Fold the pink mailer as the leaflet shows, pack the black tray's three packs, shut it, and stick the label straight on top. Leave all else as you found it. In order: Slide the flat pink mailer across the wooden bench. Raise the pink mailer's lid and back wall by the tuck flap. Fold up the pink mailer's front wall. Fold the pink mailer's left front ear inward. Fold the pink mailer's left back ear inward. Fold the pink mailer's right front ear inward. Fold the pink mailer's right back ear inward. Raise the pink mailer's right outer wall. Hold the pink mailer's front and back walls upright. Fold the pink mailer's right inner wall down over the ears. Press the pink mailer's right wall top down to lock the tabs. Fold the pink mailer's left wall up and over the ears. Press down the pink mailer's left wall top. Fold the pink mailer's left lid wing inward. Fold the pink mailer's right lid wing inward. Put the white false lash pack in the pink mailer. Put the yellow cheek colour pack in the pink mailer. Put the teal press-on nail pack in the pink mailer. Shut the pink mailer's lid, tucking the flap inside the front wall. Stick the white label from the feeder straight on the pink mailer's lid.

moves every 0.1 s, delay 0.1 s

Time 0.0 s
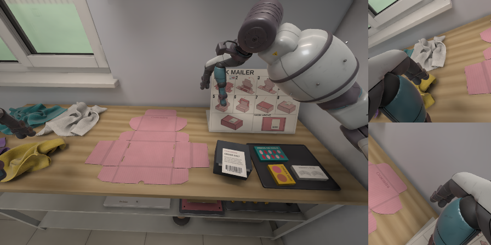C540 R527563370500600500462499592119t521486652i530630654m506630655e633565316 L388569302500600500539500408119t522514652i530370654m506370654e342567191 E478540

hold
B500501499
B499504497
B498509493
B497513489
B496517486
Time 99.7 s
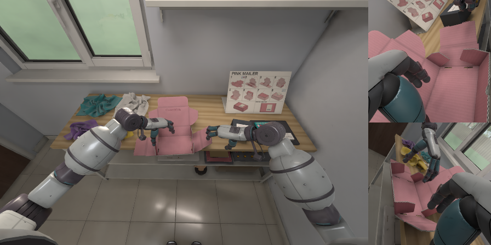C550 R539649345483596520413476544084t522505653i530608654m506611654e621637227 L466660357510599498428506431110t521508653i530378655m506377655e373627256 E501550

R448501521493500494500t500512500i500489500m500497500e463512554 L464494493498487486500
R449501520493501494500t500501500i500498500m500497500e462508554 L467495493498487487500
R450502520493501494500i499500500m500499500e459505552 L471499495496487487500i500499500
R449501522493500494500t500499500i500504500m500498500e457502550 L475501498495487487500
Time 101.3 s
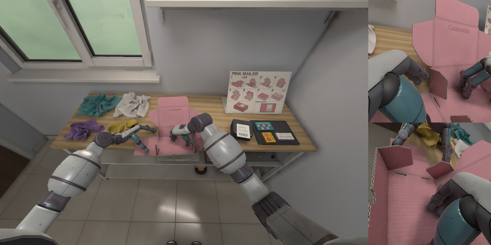C550 R493681364502600499412502547070t522512653i530602654m506603654e581647265 L446677362576564490487500401119t522514652i530370653m506370655e375635231 E501550

R502514498m500502501
Ri499502501m500502501
hold
Ri499503501m500503501
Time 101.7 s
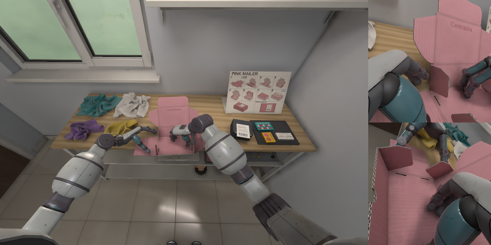C550 R492681363500600500412500547070t521512653i530603654m506603654e581647264 L446679362577563491488501401119t522514652i530370653m506370655e377637231 E501550

hold
Rm500503501
Ri500504500m500503501 Lt500502499i500497499m500499499
Rm500504501 Lt500511496i500487494m500492496
Lt498520489i500479487m500484490
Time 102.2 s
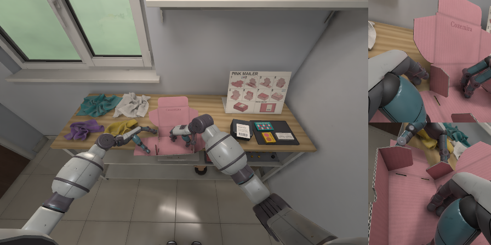C550 R492681363500600500412500547070t521512653i530603654m506603654e581647264 L446679362577563491488501401119t522515651i530368653m506369654e377637230 E501550

Ri500504500 Lt500525483i500476481m500475482
Ri500505501 Lt503520483m500483485
Lt502511489i500490489m500486487
Lt497504494i500495494
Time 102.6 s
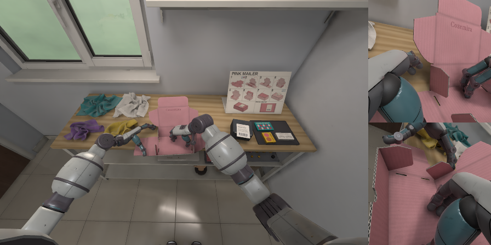C550 R492681363500600500412500547071t521512653i530603654m506604654e581647264 L446679362577563491488501401119t523542634i530343634m506346636e377637230 E501550

Rm500504502 Lt498501497i500498497
Lt499500499
Rt500499499 L504505500499500494500
Ri500506500 L510510498498500486500
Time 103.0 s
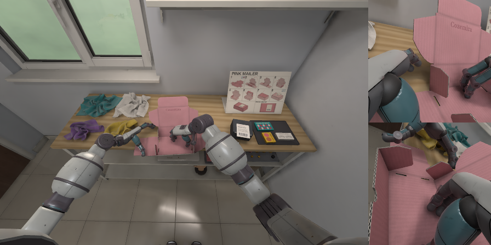C550 R493681363500600500412500547071t521512653i530603655m506604655e581647264 L446678362577563491488501401119t521544630i530341630m506340631e377637231 E501550

Rt500499500 L519513498497500485500
Rm501505501 L527510500498499490500
L527505495499499495500
Rt500501500 L520502485500498498500
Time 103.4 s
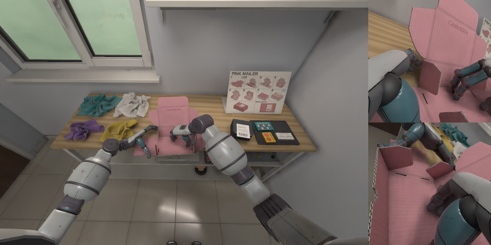C550 R493681363500600501412499547072t521511653i530603655m506604654e581647264 L456682361587548491489500401119t521544630i530340630m506340631e386643230 E501550

Ri500507500m500505501 L510501485
L504501492
hold
hold
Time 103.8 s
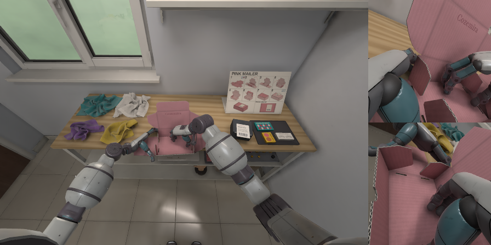C550 R493681363500600501412500547072t521512653i530604655m506605654e581647264 L460681356588547492491501400119t521544630i530340630m506340631e388644224 E501550

L502501501499498500500t500499501m500501501
L504500500499495500500t500495504m500504505
L505500499500493500500t500493508m500507508
L504500500500493500500t500490509m500510509
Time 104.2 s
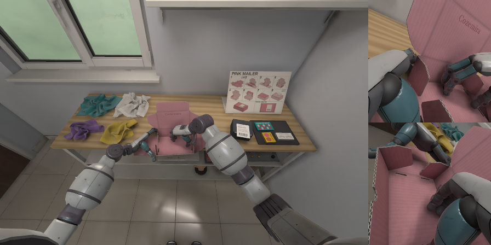C550 R493681363500600500412500547072t521512653i530604655m506605654e581647264 L461681356588547496496500400119t521541633i530340630m506342634e388644223 E501550

L502500501500495500500t500489509m500511509
Ri500507499 L501499503500497500500t501488508m500511508
L502500504m500511508
R500514500497500496500m499504502 L503500504500498500500t503493506i500502502m500502500
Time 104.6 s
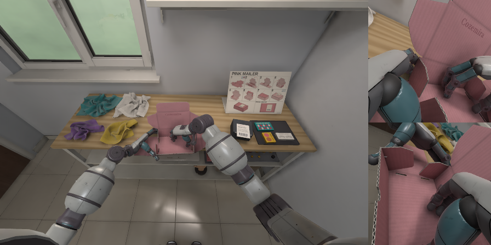C550 R493681363500600500412500547072t521512653i530604654m506604654e581647264 L461680356588547501501500400119t519533641i530340630m506353645e389645219 E501550

Ri500506500 L504501504500497500500t503495502i500506504m501503499
R501513499m499505503 L504501503t503489504i500511506m501505499
Ri500503501 L503500503500497500500t504488504
Rm500506503 L503500504500497500500t503490504i500507504m500506502
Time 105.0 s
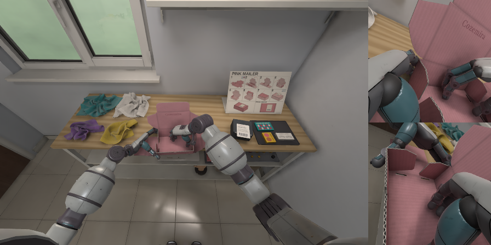C550 R493681363500600500412500547073t521511653i530608654m506603654e581647264 L461680357588547503503500400119t519527644i530348635m506357645e389645219 E501550

Ri500501501m500507503 L503500504500497500500t502492504i500505504m500507503
L502500504500497500500t501492503i500505504m500508503
Ri499500500 L502500503t502491504i500505504m501508503
Ri499499500m499508502 L502500503500498500500t503489503i500506504m501508503
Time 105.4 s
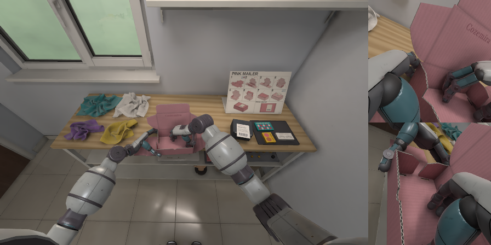C550 R493681363500600501412500547073t521512653i530608655m506603654e581647264 L461679358588547506506500400119t518519647i529355640m505362648e390645219 E501550

L502500503t504490503i500507504m501508503
Ri500498500 Lt504489502i500506503m501508503
Ri500497500 Lt504488503i500505503m501509503
Rm500509502 Lt504487504i500505503m501510503
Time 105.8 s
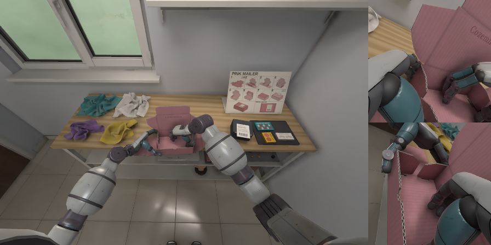C550 R493681363500600501412500547073t521512653i530608655m506603654e581647264 L462679359588547507508501400119t518517647i529361644m505365650e390645218 E501550

Ri500496500 Lt503486504i500506503m501510503
Ri500495500 Li500507504m501510503
Rm500510502 Lt504485504m501511503
Ri500494500 Li500508504
Ri500493500
Rm500511502
Ri500493500
Ri500493500
